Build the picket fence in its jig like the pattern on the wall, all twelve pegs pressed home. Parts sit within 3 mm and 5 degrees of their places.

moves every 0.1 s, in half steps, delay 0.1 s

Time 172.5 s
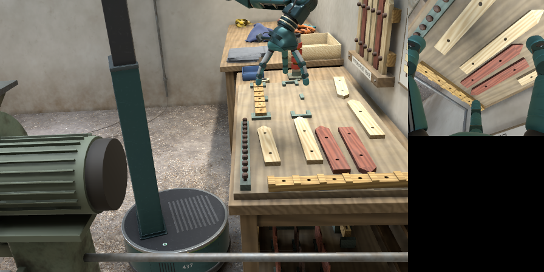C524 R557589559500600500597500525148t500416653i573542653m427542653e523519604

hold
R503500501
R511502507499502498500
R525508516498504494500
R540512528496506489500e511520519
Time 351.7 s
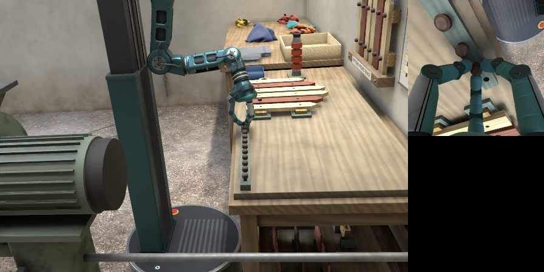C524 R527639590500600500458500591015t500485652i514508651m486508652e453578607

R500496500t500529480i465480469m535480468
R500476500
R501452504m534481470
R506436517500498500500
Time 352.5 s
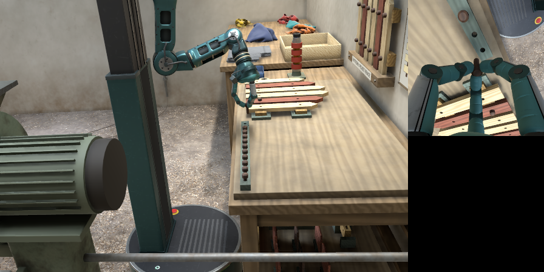C524 R532623601501600500454501589011t500487650i513508650m489507650e458579605

R556496609501488502500
R552504605503488501500
R546508594502488499500
R534514568502492499500t500526482i465480468
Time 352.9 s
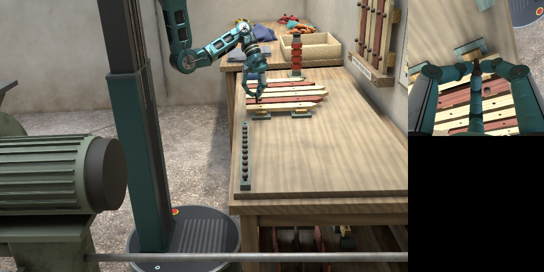C524 R543622624500600499446501584011t500487650i513508650m489507650e475580608

R522518543502494499500
R510514520
Rm534482471
hold
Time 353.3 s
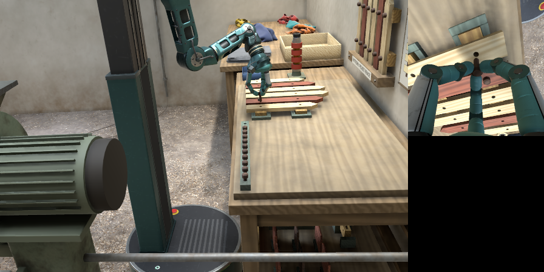C524 R547625632501600500443501582011t500487650i513508650m489507650e481579613

hold
R501514497m534482471
R500530496501500502500m534482471
R500534496t500526483m534482471
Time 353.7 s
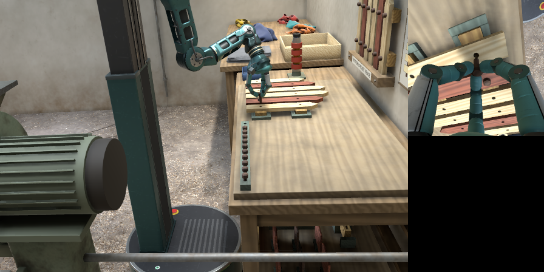C524 R547627632501600500443500582011t500487650i513508650m488507650e481579612

R499528498m534482471
R498524501m534482471
R498524501m534482471
R500518500i464480468m534482471
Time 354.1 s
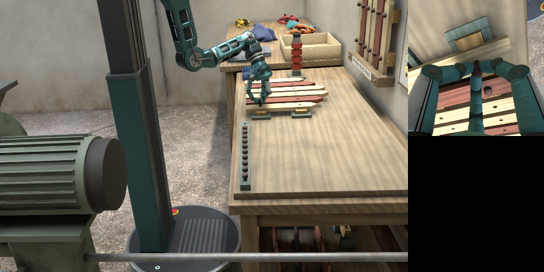C524 R547633632500600500443500582011t500488650i513508650m488507650e480579612

R500516500t500520488i471484478m527486480
R500508500t500507496i489494494m510495494
R500504500t500499500i500500501m500500501
Rt500499500i501500500m499500500
R500500500t500499500i501501500m499501500
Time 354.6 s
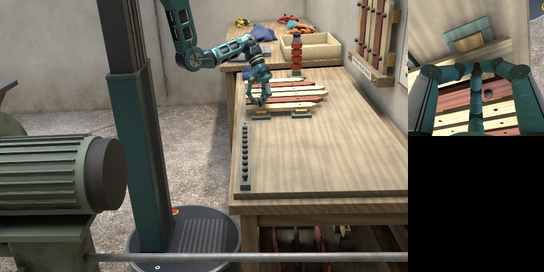C524 R547635632500600500443500582013t500486650i514508651m487507650e480579612

R498482501t500498500i501501499m499501499
R496464506
R487464518
R482476526t500497501i501501501m497501501
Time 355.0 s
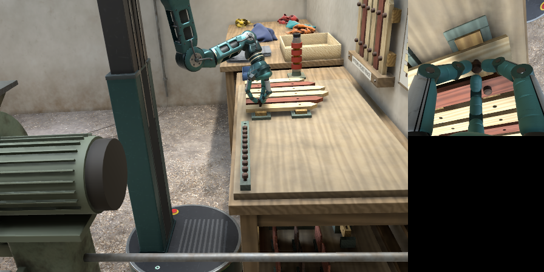C524 R546632632500600500443500582017t500484650i516509651m486508650e480579612

R486498520t500496502i502501502m496502502
R495516508t500496502i502501502m496502502
R499528503t500497501i502501501
R500534500m498501501
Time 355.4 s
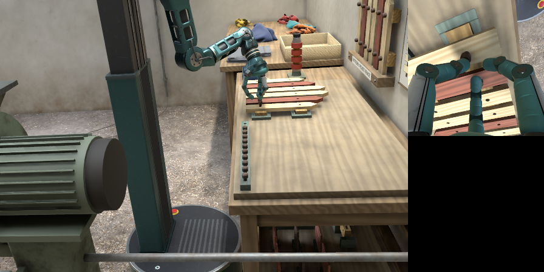C524 R544630636500600500443500582024t500480652i518510652m483510652e480579613

R497538499t500496502
R498538501t500494503
R498528501t500494503
Rt500490505
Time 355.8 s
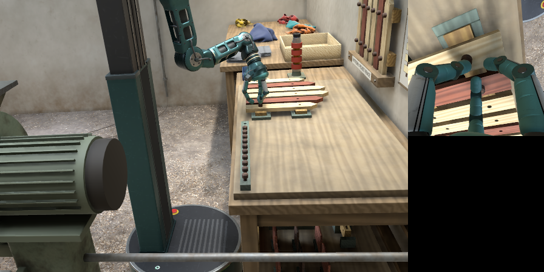C524 R544634636501600500443501582023t500484649i519511653m481511652e480579613

R496524501t500488506
Rt500486507
R496520501t500485508
R496502501t500484508
R497484497t500483508
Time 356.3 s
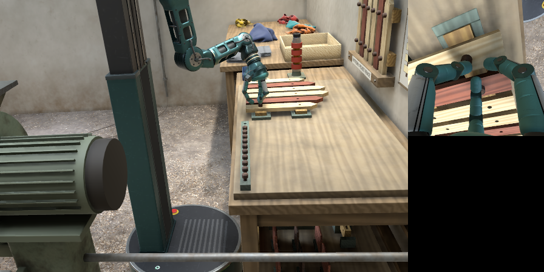C524 R544634636502600499443502582023t500484649i519511653m481511652e480579613

R491474471501502502500t500484506
R483470442503506501500t500496501
R471478415503508501500t500507497
R464488398500508500500t500510496
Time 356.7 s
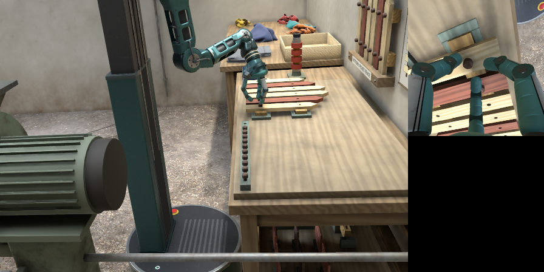C524 R542630631500600500445500583034t500467656i519511653m481511652e477580610

R462496392498510501500
R464500392498510501500
R464502392500510500500
R464502392499510498500
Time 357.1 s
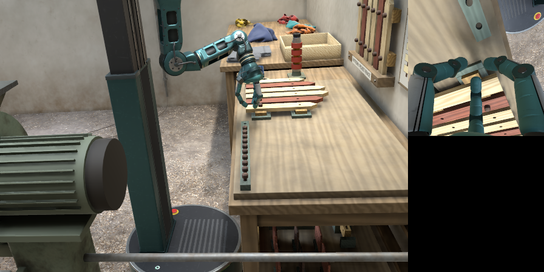C524 R534628608500600501451499587028t500477653i519511653m481511652e463579604

R466506397497510499500
R471510410497508499500
R480518435498506501500
R487524460
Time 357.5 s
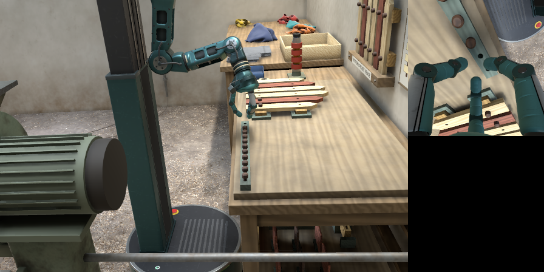C524 R527629586500600501457499590028t500477653i519511653m481511652e454578609

R496518482
hold
hold
R500500500
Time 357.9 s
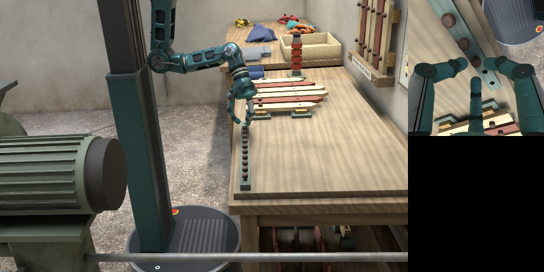C524 R526633581500600501458499591028t500477653i519511653m481511652e454578611

R500504500
R500518500
R501532502497500499500
R500530500
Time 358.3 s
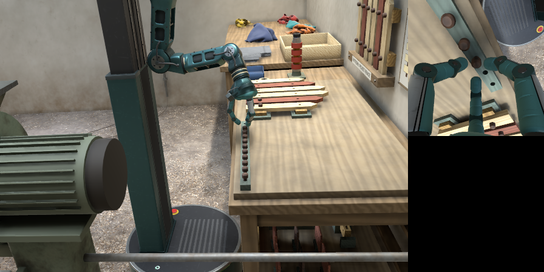C524 R526634581500600501458499591028t500477653i519511653m481511652e454578611

R500520500t500503500i497498500m502499500
R500510500t500509500i495497500m504498500
Rt500505500
Rt500505500i495497500m504497500
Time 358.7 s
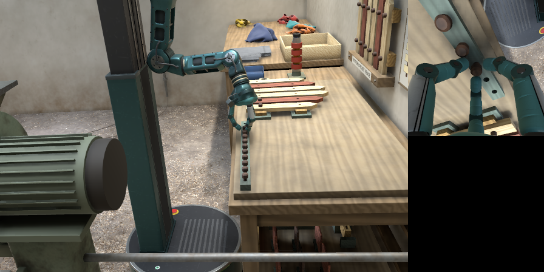C524 R526639581500600499458501591023t500481653i517510653m482510652e454578611

Rt500504500i496497500m504497500
Rm504497500
Rt500506497i491495495m509495496
Rt500517490i477487484m522487485
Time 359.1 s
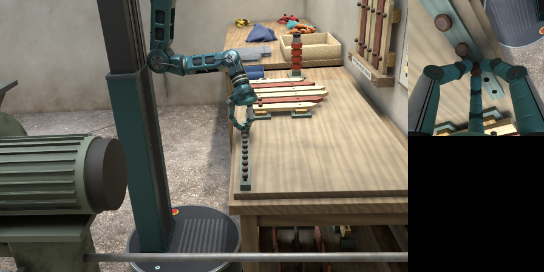C524 R526639581500600499458501591015t500485653i514508654m485508653e454578611

R500496500t500523485i471483477m529484477
R500476500t500519488i475486481m525485481
R501454504i475486482m526485481
R506438521500498500500t500521487i472484478m529483478
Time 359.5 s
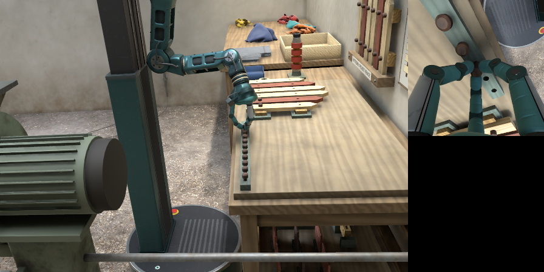C524 R526637581500600499458501591011t500487651i512507652m486508652e453578611

R515436546500496500500t500524485i469482475m532482474
R525450578500492500500t500525484i468482473m533481472
R530468604503488501500i468482473
R535482617503486501500
